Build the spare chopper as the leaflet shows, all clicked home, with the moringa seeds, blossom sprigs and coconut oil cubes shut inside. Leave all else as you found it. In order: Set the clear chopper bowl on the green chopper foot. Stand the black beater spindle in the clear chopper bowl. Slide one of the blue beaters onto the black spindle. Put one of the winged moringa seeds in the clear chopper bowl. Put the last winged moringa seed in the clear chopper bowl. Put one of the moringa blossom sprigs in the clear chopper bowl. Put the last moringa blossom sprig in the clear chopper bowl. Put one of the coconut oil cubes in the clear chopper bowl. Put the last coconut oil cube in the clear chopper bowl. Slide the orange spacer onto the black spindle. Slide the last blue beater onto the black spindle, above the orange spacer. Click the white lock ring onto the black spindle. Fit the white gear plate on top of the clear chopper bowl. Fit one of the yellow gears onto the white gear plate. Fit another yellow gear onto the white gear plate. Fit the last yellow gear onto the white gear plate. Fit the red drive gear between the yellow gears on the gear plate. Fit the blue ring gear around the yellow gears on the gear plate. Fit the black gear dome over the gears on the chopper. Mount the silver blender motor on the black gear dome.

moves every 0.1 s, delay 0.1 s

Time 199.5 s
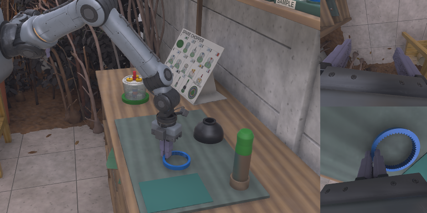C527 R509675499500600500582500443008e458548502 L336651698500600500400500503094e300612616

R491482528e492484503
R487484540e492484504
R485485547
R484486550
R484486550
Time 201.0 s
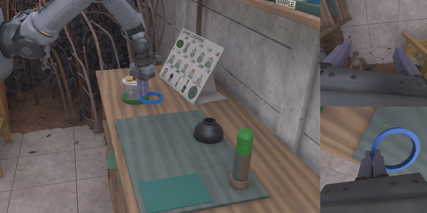C527 R484648576500600500582500443008e457534521 L336651698500600500400500503094e300612616

R484485550
R484485550
R484486550
R484487550
R484490551
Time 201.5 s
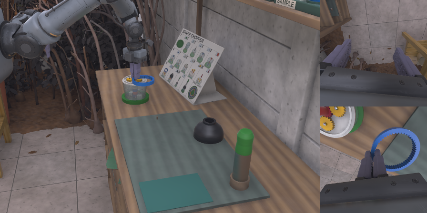C527 R476641601500600500582500443008e462537533 L336651698500600500400500503094e300612616

R484494552
R484498552
R484499550e491498547
R485502544
R488506535
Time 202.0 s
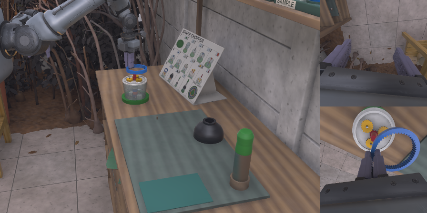C527 R466640630500600500582500443008e460539562 L336651698500600500400500503094e300612616

R493515522
R497523511
R498524504
R499518501
R500509500
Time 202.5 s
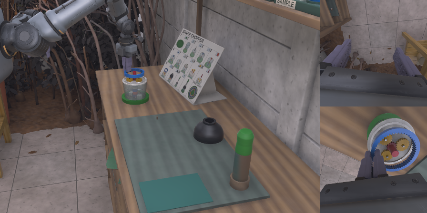C527 R464650637500600500582500443008e460543570 L336651698500600500400500503094e300612616

hold
R501500499
hold
hold
R500501500
R500502500
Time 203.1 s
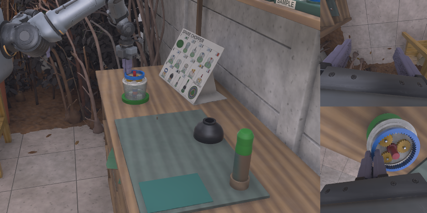C527 R464651637500600500582500443008e460544570 L336651698500600500400500503094e300612616

R500504500
R500504500
R500504500
R500504500
R500505500
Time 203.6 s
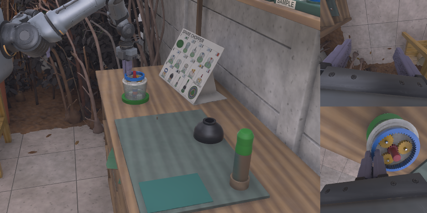C527 R464653637500600500582500443008e460545571 L336651698500600500400500503094e300612616

R500505500
R500500499
hold
hold
hold
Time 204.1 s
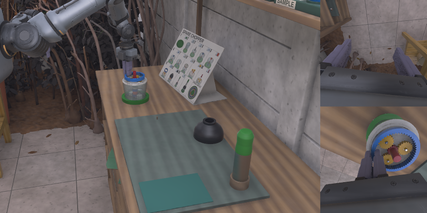C527 R464653637500600500582500443008e460545571 L336651698500600500400500503094e300612616

hold
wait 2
R500500501499500499500
R500501501
R500501501
hold
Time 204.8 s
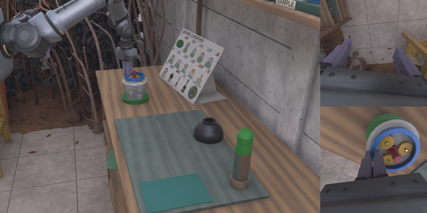C527 R464653637501600499582499443008e460545572 L336651698500600500400500503094e300612616

R499500500
hold
hold
R500501500
hold
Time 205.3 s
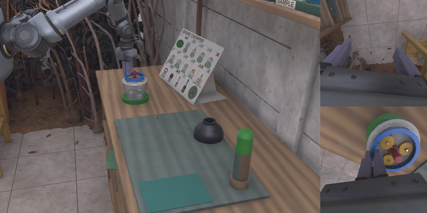C527 R464653637501600500582499443008e460545572 L336651698500600500400500503094e300612616

R501501500
hold
R500501500
R500503500
R500504500
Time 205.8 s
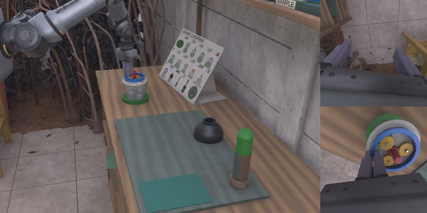C527 R464654637501600499582499443008e460545572 L336651698500600500400500503094e300612616

hold
hold
R500500500500500500510
R500500500500500500505
hold
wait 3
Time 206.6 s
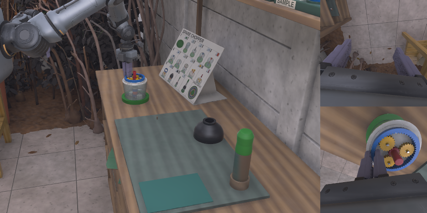C527 R464655637501600500582499443013e460546573 L336651698500600500400500503094e300612616

hold
hold
R500490500
R500479500
R501471499
R504470495499500500540
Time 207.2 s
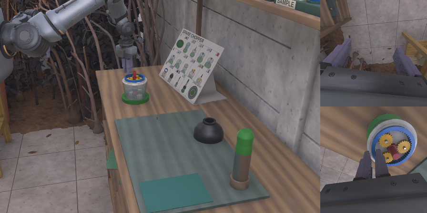C527 R464649637501600500582499443013e459543571 L336651698500600500400500503094e300612616

R511478487499500500540
R519489479500500500540
R527497468500500500540
R533499463500500500540
R535500460
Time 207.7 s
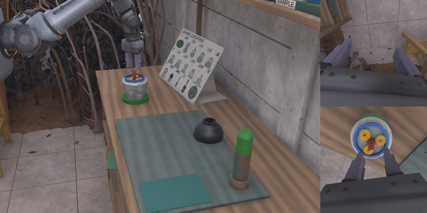C527 R476641623500600500582499443057e463540556 L336651698500600500400500503094e300612616

R535501460
R535501460
R535501460
R536502460
R536503460
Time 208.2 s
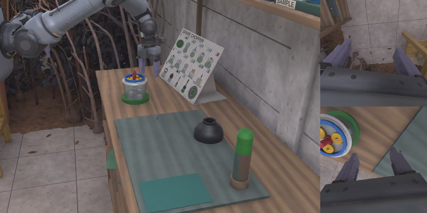C527 R494641604500600500582500443068e465541542 L336651698500600500400500503094e300612616

R535502460
R535502461
R535502461
R535502460
R536502460
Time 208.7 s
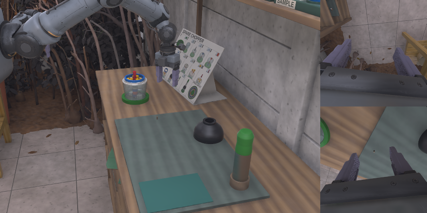C527 R515643580500600500582500443068e464540533 L336651698500600500400500503094e300612616

R536503460
R535503461
R535502461
R535502460
R535503460
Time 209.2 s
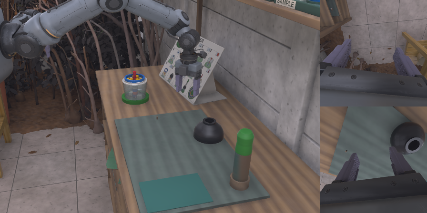C527 R533644560500600500582500443068e465543532 L336651698500600500400500503094e300612616

R534503461
R532503464
R526506471
R520510478
R511513487
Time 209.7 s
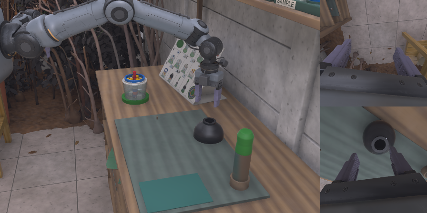C527 R550646541500600500582500443068e471553534 L336651698500600500400500503094e300612616

R505514495
R501509499
R500503500
hold
hold
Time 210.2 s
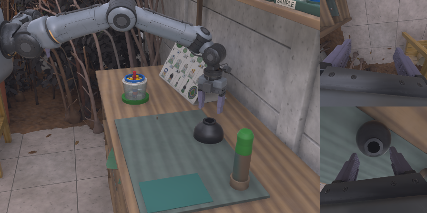C527 R552651538501600499582499443068e473559535 L336651698500600500400500503094e300612616

R500507500
R500516500
R499524500
R500527500
R500523499
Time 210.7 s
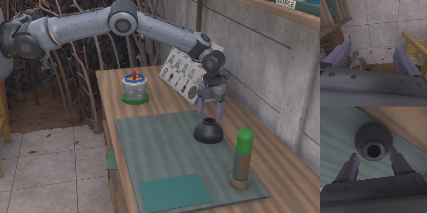C527 R552658538500600499582499443068e474563534 L336651698500600500400500503094e300612616

R500515500500500500460
R500507500500500500460
R500503500500500500460
hold
R500500500500500500460
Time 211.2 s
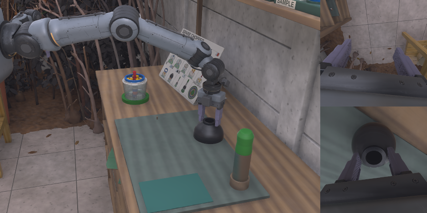C527 R552664538500600499582499443053e475568535 L336651698500600500400500503094e300612616

R500500500500500500490
R500500500500500500490
R500500500500500500490
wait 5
R499490502
R496480505
R489476513
R480478523
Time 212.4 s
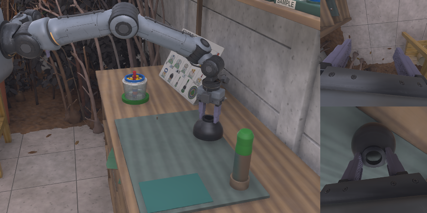C527 R551660539501600499582499443051e474564534 L336651698500600500400500503094e300612616

R473479532500500500500
R469480538
R467481540
R466481540e490479497
R466481540
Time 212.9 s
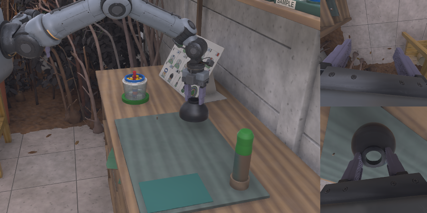C527 R534648559501600499582498443051e467545532 L336651698500600500400500503094e300612616

R467481540
R467481539
R466481539
R467481540
R467481540
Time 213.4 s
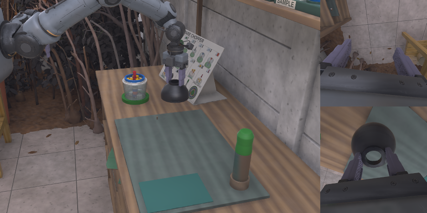C527 R515637581501600499582498443051e462537534 L336651698500600500400500503094e300612616

R467481539
R466482539
R466483540
R467485541
R466490541
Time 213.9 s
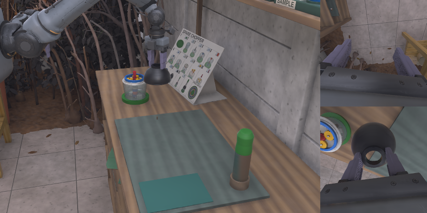C527 R499628601501600499582499443051e460533540 L336651698500600500400500503094e300612616

R465496542
R465499542
R466501540
R472503533
R479508525
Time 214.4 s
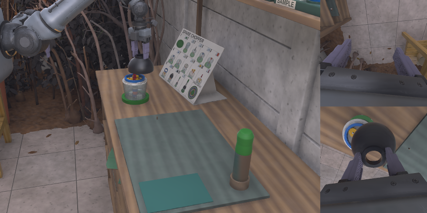C527 R478626625501600499582499443051e457533557 L336651698500600500400500503094e300612616

R487518515
R494527507
R498526502
R500518501
R501509500
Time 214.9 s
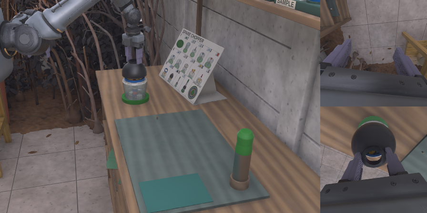C527 R473636631501600499582499443051e459537562 L336651698500600500400500503094e300612616

hold
R500500500
hold
R500500500
R500501500
R500502500
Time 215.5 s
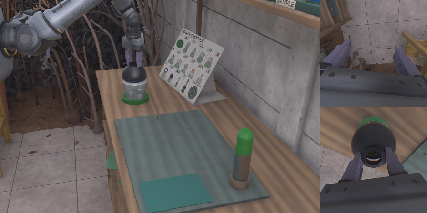C527 R473639631501600499582499443051e460538563 L336651698500600500400500503094e300612616

R500504500
R500505500
R500505500
R500504500
hold
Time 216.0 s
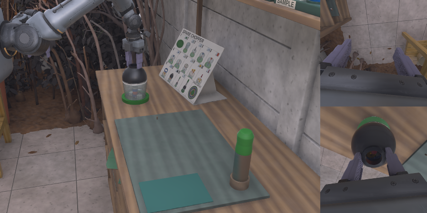C527 R473641631501600499582499443051e460539563 L336651698500600500400500503094e300612616

hold
hold
R500502499
R500505499
R500506498
R499508497
